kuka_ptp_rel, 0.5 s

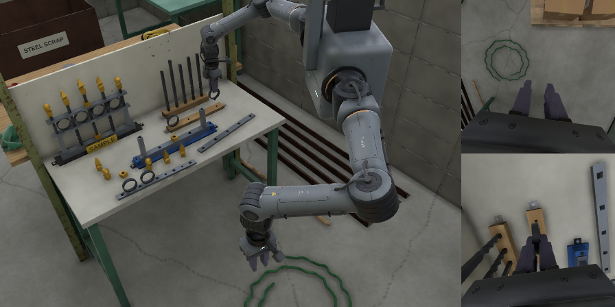R joints 82 71 -110 76 -62 4 63, 427 -579 124, 0 0 -100, -54 84 0, 12. L joints 83 87 -104 113 -71 -8 48, 331 473 175, 0 0 -100, 92 38 0, 26. Torso joints 470. Base. Camera 410 1201 1260, -2 -75 -66, -100 7 -5

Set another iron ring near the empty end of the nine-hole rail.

R: PTP_REL {A1 6.98, A2 -8.22, A3 2.14, A4 2.50, A5 -9.23, A6 -0.87, A7 10.42}
R: GRIP(0.2)
L: PTP_REL {A1 0.00, A2 0.03, A3 -0.01, A4 0.09, A5 -0.02, A6 -0.01, A7 0.06}
